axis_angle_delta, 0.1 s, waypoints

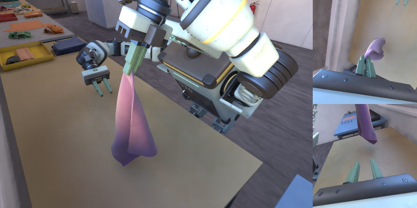R 540 -130 192, 2 89 -46, 100 -2 1, 32. L 569 173 432, 41 -13 -90, -91 -7 -40, 4. Base. Camera 750 516 626, -48 -63 -61, -80 60 0

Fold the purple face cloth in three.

right position: -0.1 0.2 0.0; rotation: 1.00 -0.02 0.00 1.8; gripper: 3.3
left position: -0.4 -0.7 0.4; rotation: -0.34 0.07 0.94 8.8; gripper: 0.2
base: 0.0 0.0 0.0
